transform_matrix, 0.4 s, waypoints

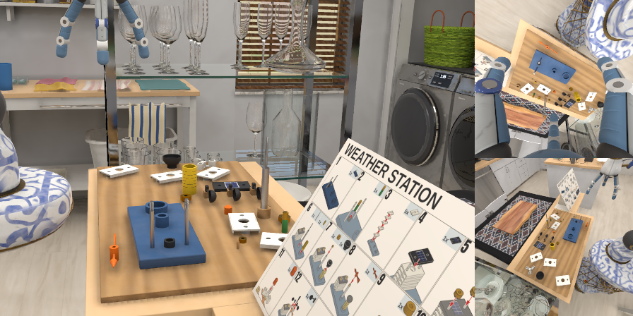R 304 -187 1263, 0 0 -100, 3 100 0, 142, tips 0 -81 147, 70 41 147, -70 41 147. Base. Camera 281 -1132 1336, 26 93 -27, 96 -26 3
matrix: -0.999 0.035 -0.001 0.304 0.035 0.999 -0.001 -0.187 0.001 -0.001 -1.000 1.263; gripper: 0.142; thumb: 0.000 -0.081 0.147; index: 0.070 0.041 0.147; middle: -0.070 0.041 0.147
base: 0.000 0.000 0.000

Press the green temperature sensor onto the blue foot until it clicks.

matrix: -0.960 0.281 -0.001 0.399 0.281 0.960 -0.006 -0.182 -0.001 -0.006 -1.000 1.216; gripper: 0.115; thumb: 0.000 -0.066 0.147; index: 0.055 0.032 0.147; middle: -0.055 0.032 0.147
